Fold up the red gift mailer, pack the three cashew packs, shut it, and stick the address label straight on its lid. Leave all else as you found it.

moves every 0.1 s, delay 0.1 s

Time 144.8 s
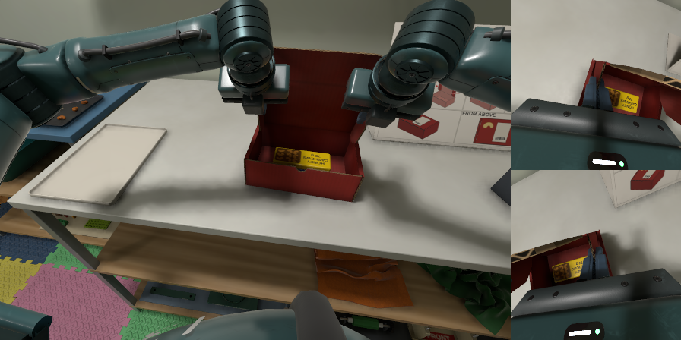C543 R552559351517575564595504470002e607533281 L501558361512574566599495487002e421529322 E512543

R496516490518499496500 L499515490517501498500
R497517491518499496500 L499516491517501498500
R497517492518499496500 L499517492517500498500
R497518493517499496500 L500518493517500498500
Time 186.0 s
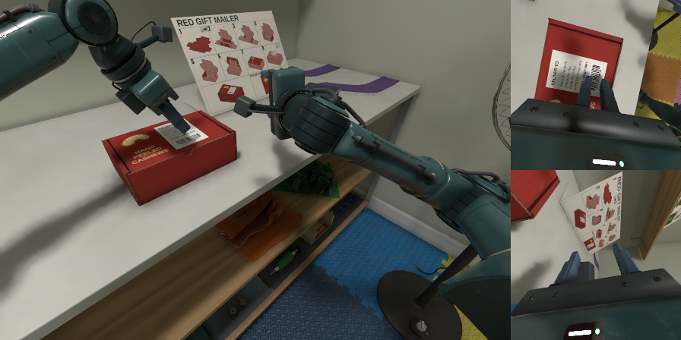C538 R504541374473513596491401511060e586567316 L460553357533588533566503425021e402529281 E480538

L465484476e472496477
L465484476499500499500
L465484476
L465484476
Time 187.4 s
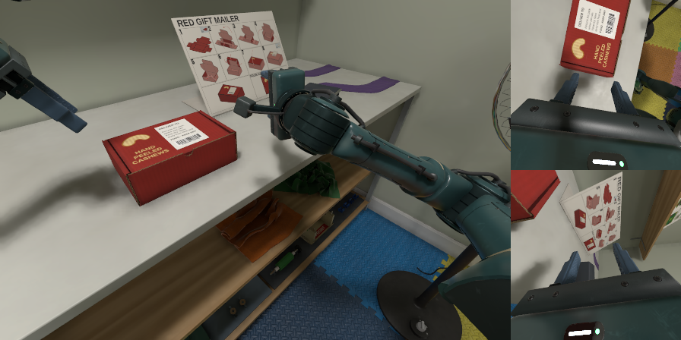C538 R504542374473513596491401511060e586567316 L428539336536588531566500425060e380528261 E480538

hold
hold
hold
hold
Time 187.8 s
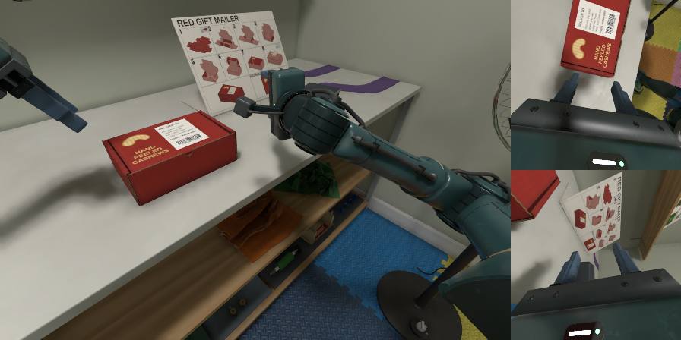C538 R504542374473513596491401511060e586567316 L428539336536588531566500425060e380528261 E480538

hold
hold
hold
hold
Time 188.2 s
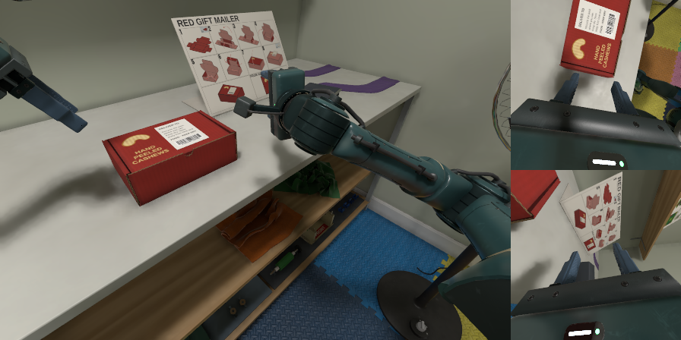C538 R504542374473513596491401511060e586567316 L428539336536588531566500425060e380528261 E480538

hold
hold
hold
hold
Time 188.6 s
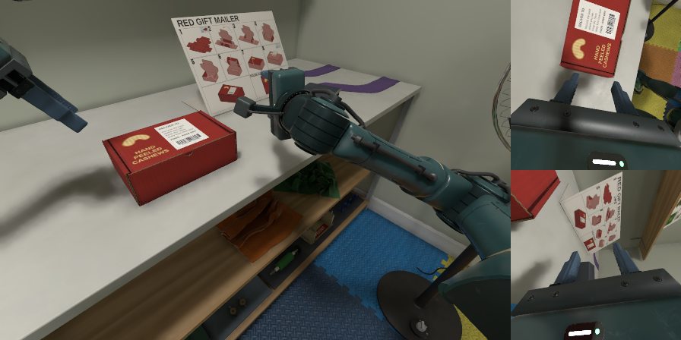C538 R504542374473513596491401511060e586567316 L428539336536588531566500425060e380528261 E480538

done
